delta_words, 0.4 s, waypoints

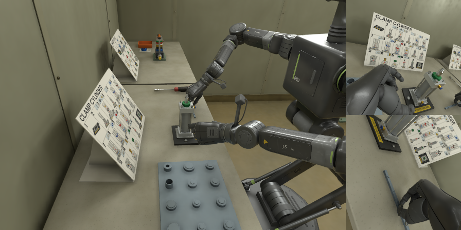R 120 600 1076, -15 97 21, -82 0 -57, 0, tips 15 37 124, 16 58 125, 6 44 71, -10 41 62, -21 39 57. L 114 469 677, -7 53 85, 100 0 8, 40, tips 15 -9 124, 15 -85 125, 7 -44 74, -10 -41 66, -21 -39 60. Base. Camera 614, 1 53 85, 100 -2 0

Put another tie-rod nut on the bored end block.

R up 19 away 1 tipaway 0t500505498i501495498m500500496r500500496l500501496 L near 1 tipaway 0 open 1t500500500i500500500m500500500r500500500l500500500 B501500500
